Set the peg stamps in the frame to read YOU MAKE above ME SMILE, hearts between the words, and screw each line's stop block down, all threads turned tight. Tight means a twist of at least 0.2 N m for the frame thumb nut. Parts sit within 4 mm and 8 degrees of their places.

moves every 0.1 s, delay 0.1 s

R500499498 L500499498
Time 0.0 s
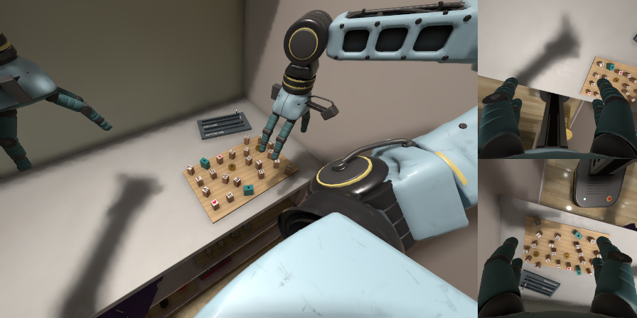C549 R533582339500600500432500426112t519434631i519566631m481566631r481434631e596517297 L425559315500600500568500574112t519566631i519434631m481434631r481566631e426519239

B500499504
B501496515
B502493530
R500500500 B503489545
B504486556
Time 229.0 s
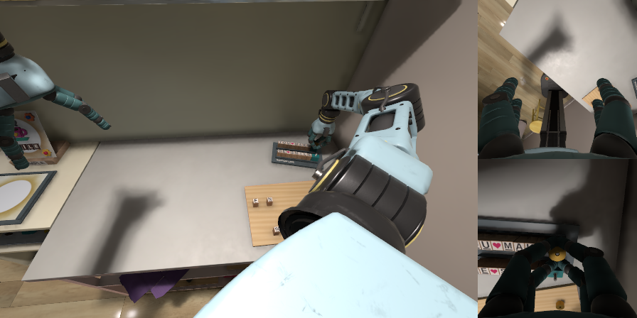C549 R590648400500600500595500469000t519495631i519506631m481506631r481495630e583558331 L424558314500600500568500574112t519566631i519434631m481434631r481566631e426518239

R500498498500575500500
R500498498501574500500
R500498497501571500500t500507497i500490495m500491496r500508497
R500498497501552500500t500502499i500496498m500497499r500502499
R500498497500530500500t500494500i500506500m500506500r500493501
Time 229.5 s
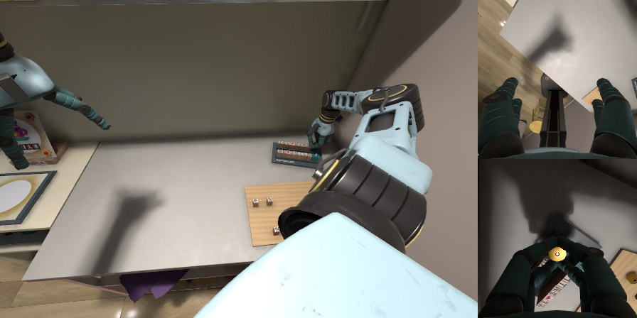C549 R590648400500600500527500404000t519494632i519506631m481507631r481494631e583558331 L424558314500600500568500574112t519566631i519434631m481434631r481566631e426518239

R500498498500513500500t499491500i500508500m500508500r500492501
Rr500492501
Ri500506500r500494500
Ri500502500r500498500
hold
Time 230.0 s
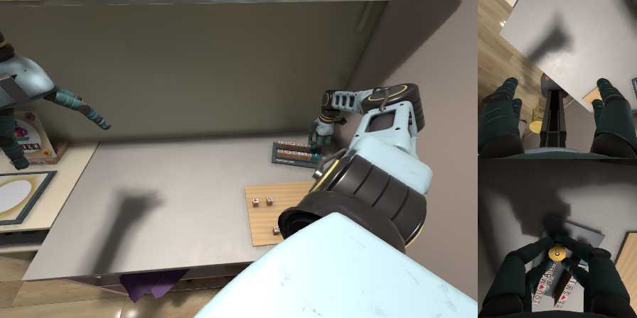C549 R590648400500600500516500401013t518485632i519515631m481514631r481485631e583558331 L424558315500600500568500574112t519566631i519434631m481434631r481566631e426518239

hold
R500498497500479500500
R500498497500457500500
R500498498500441500500
R500499498500435500500
R500499498500433500500
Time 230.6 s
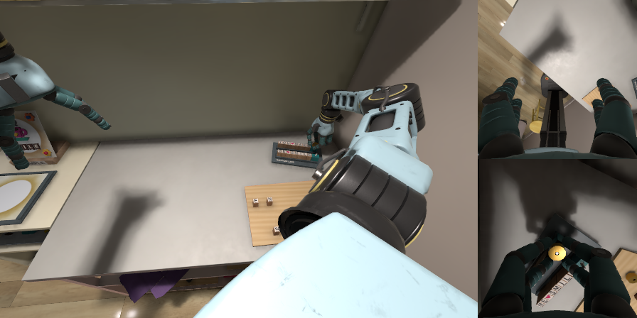C549 R590648400500600500557500418013t518485632i519514631m481514631r481485631e583558331 L424558315500600500568500574112t519566631i519434631m481434631r481566631e426518239

R500499498500432500500
R500499498500431500500
R500499498500431500500
R500499498500431500500
R500498498500431500500
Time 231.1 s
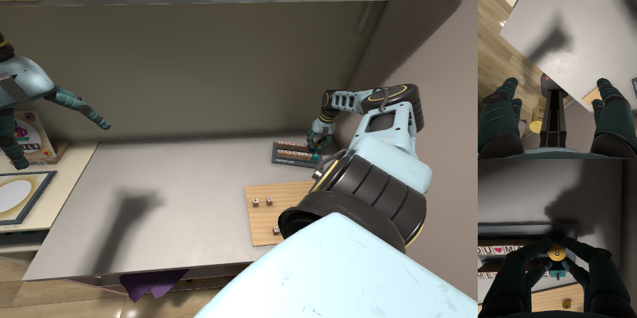C549 R590648400500600500600500499013t518485632i519514631m481514631r481486631e583558331 L424558315500600500568500574112t519566631i519434631m481434631r481566631e426518239

R500498497500432500500
R500498497500432500500
R500499498500432501500
R500499498500431501500
R500499498500431500500
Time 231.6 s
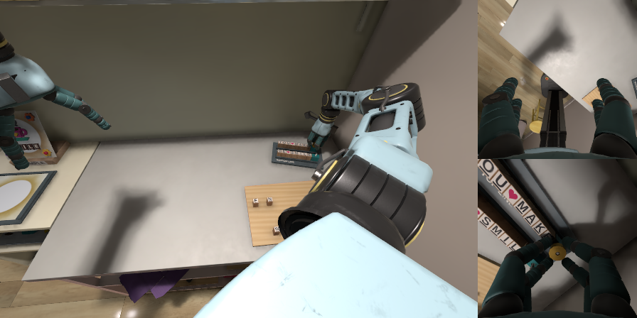C549 R590648400500600500558500581013t518485632i519514631m481514631r481486631e583558331 L424558315500600500568500574112t519566631i519434631m481434631r481566631e426518239

R500499498500431500500
R500498498500431500500
R500498497500432500500
R500498497500432500500
R500499497500435500500t500506500i500494500m500495500r500506500
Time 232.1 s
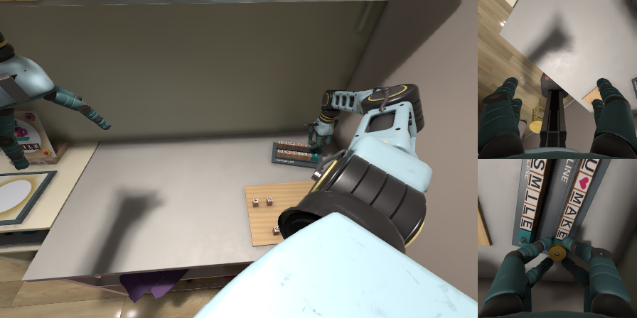C549 R590648400500600500467500594013t518485632i519514631m481514631r481486631e583558331 L424558315500600500568500574112t519566631i519434631m481434631r481566631e426518239

R500499498500451500500
R500499498500470500500t500506500i500494500m500495500r500506500
R500499498500488500500t500506500i500494500m500495500r500506500
R500499498500501500500t500502499i500499499m500495500r500503499
R500499498500522500500t500502499i500498499m500499500
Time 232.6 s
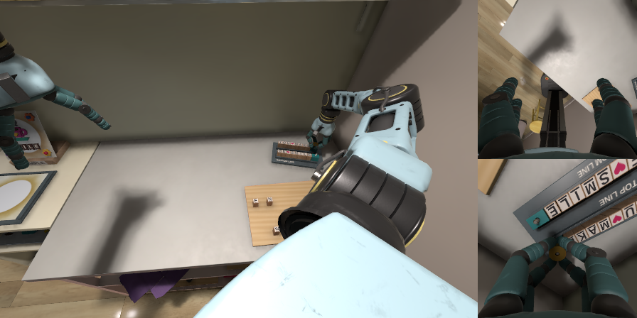C549 R590648400500600500424500565000t518492632i519508632m481509631r481492632e583558331 L424558315500600500568500574112t519566631i519434631m481434631r481566631e426518239

R500499498500543500500t500505497i500493497m500495497r500507497
R500499498500558500500t500508496i500489495m500491495r500511495
R500498498501565500500i500489495m500490495
R500498498501567500500t500508497i500489495m500490495r500510495
R500498498501568500500t500508497i500489495m500489495r500511495
